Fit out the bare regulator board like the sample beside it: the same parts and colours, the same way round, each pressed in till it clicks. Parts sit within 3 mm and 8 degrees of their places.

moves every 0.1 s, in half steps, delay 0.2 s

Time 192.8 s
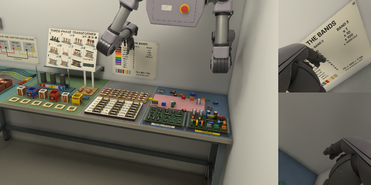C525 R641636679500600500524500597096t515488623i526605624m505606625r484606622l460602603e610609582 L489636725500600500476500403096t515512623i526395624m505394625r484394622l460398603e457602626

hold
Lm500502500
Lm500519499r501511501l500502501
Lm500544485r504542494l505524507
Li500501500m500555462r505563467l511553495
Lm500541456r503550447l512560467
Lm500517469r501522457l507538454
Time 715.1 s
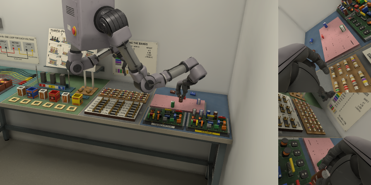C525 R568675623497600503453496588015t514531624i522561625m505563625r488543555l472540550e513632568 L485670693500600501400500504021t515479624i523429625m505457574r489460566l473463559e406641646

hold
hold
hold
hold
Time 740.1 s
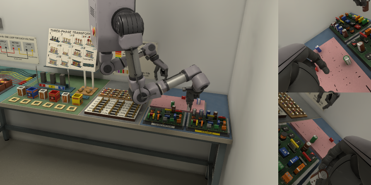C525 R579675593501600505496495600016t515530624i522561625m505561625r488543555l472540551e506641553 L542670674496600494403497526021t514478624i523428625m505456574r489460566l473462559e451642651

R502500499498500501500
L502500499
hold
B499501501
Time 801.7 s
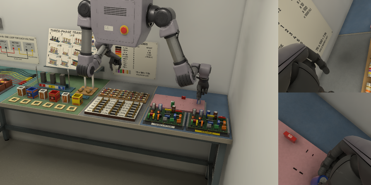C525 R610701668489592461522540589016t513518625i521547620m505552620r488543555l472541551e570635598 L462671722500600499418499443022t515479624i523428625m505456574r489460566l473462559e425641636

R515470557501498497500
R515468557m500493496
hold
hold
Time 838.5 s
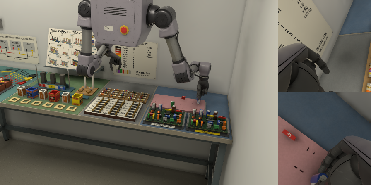C525 R611701669486582445520557580017t515521626i521552621m505554621r488543556l472540551e569636612 L462671722500600499418499443022t515479624i523428625m505456574r489460566l473462559e425641636

hold
hold
hold
hold
hold
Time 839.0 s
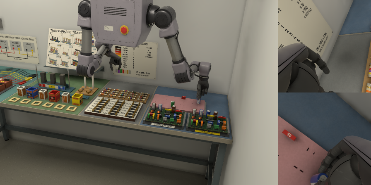C525 R611701669486582445520557580017t515521626i521552621m505554621r488543556l472540551e569636612 L462671722500600499418499443022t515479624i523428625m505456574r489460566l473462559e425641636

hold
R512480547
hold
hold
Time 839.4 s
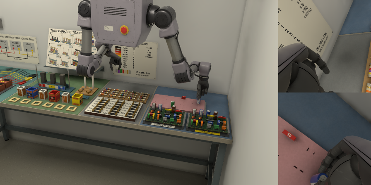C525 R611701669486582445520557580017t515521626i521552621m505554621r488543556l472540551e569636612 L462671722500600499418499443022t515479624i523428625m505456574r489460566l473462559e425641636

R511480548
hold
R511480550502498499500
hold
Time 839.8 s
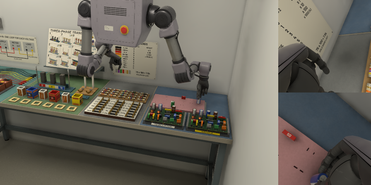C525 R611701669486582445520557580017t515521626i521552621m505554621r488543556l472540551e569636612 L462671722500600499418499443022t515479624i523428625m505456574r489460566l473462559e425641636

hold
hold
hold
R511482550
hold
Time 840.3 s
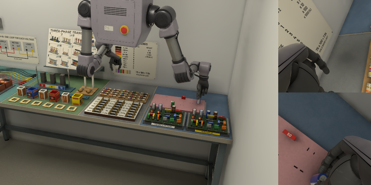C525 R611701669486582444519557580017t516521626i521552621m505554621r488543556l472540551e569636613 L462671722500600499418499443022t515479624i523428625m505456574r489460566l473462559e425641636

hold
R511480548
hold
hold
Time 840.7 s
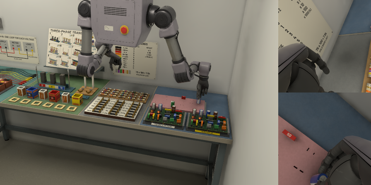C525 R611701669486582444519558579017t515521626i521551621m505554621r488543556l472540551e569636613 L462671722500600499418499443022t515479624i523428625m505456574r489460566l473462559e425641636

hold
hold
hold
hold
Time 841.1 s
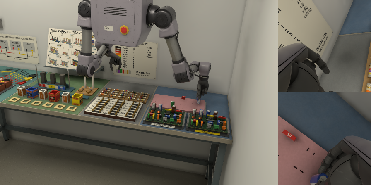C525 R611701669486582444519557580017t515521626i521551621m505554621r488543556l472540551e569636613 L462671722500600499418499443022t515479624i523428625m505456574r489460566l473462559e425641636

hold
R511482548502500499500
hold
hold
hold
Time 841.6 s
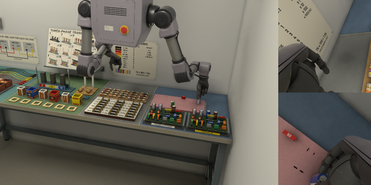C525 R611701669486582444520558579017t515521626i521551621m505554621r488543556l472540551e569636613 L462671722500600499418499443022t515479624i523428625m505456574r489460566l473462559e425641636

hold
hold
hold
hold
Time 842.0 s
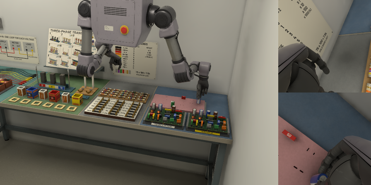C525 R611701669486581444520558579017t515521626i521551621m505554621r488543556l472540551e569636613 L462671722500600499418499443022t515479624i523428625m505456574r489460566l473462559e425641636

hold
hold
hold
hold
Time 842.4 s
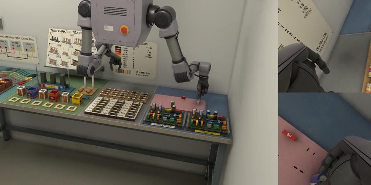C525 R611701669486581444520558579017t515521626i521551621m505554621r488543556l472540551e569636613 L462671722500600499418499443022t515479624i523428625m505456574r489460566l473462559e425641636

hold
hold
hold
R511482548503500501500
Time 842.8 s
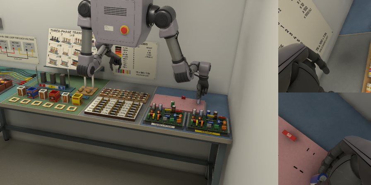C525 R611701669486581444520558579017t515521626i521551621m505554621r488543556l472540551e569636613 L462671722500600499418499443022t515479624i523428625m505456574r489460566l473462559e425641636

hold
hold
hold
hold
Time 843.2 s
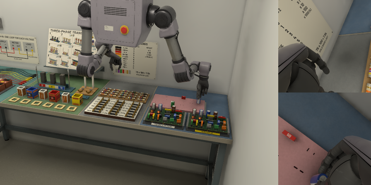C525 R611701669486581443519559579017t515521626i521551621m505554621r488543556l472540551e569636614 L462671722500600499418499443022t515479624i523428625m505456574r489460566l473462559e425641636

hold
hold
hold
hold
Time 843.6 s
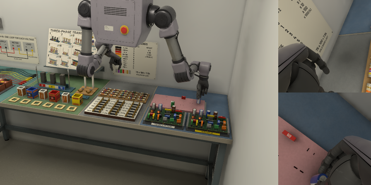C525 R611701669486581443519559579017t515521626i521551621m505554621r488543556l472540551e569636614 L462671722500600499418499443022t515479624i523428625m505456574r489460566l473462559e425641636

hold
hold
hold
hold
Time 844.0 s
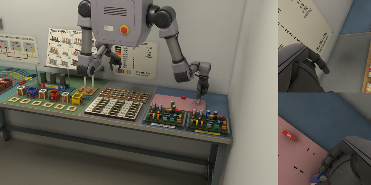C525 R611701669486581443519559579017t515521626i521551621m505554621r488543556l472540551e569636614 L462671722500600499418499443022t515479624i523428625m505456574r489460566l473462559e425641636

R512482547502500499500
hold
hold
hold
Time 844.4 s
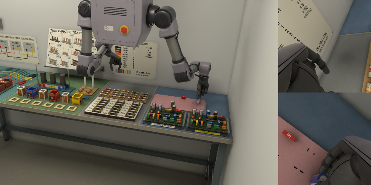C525 R611701669486581443519559579017t515521626i521551621m505554621r488543556l472540551e569636614 L462671722500600499418499443022t515479624i523428625m505456574r489460566l473462559e425641636

hold
R511482548
hold
hold
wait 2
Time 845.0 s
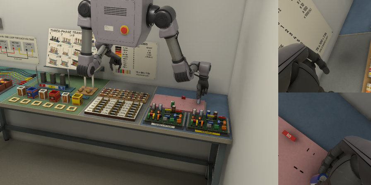C525 R611701669485580442519559578017t515521626i521551621m505554621r488543556l472540551e569636615 L462671722500600499418499443022t515479624i523428625m505456574r489460566l473462559e425641636

R511482548
hold
hold
hold
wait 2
